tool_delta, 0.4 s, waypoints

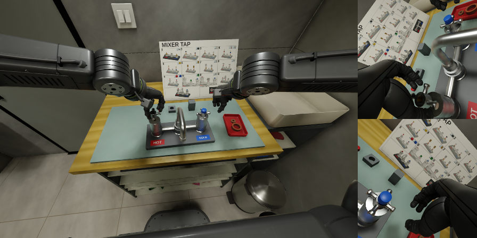R 147 301 332, 0 100 0, -9 0 100, 20, tips 13 23 105, 20 56 105, 5 56 105, -8 34 55, -18 33 50. L -85 299 304, -7 100 -2, -52 -5 -85, 42, tips 12 -9 104, 20 -62 105, 6 -65 105, -9 -35 50, -18 -34 45. Base. Head -6 48. Camera 444, 0 74 67, 100 0 0

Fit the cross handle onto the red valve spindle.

R500500500500500500500t500500500i500500500m500500500r500500500l500500500 L500502500500500500494t501494500i500498500m499501500r500501505l500501504 B500500500
